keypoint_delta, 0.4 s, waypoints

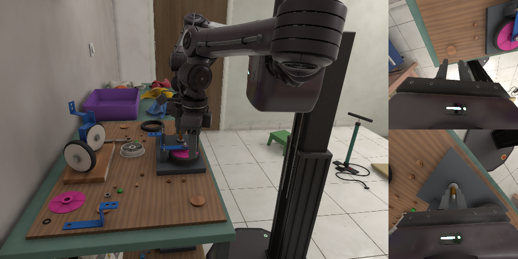R -47 451 1010, 0 100 0, 82 0 -57, 14. L 6 347 650, 0 100 0, 17 0 98, 26. Base. Camera 531, 1 40 92, 100 -2 0

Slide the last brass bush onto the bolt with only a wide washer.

R500504500491500507511500493 L500500500 B500500500
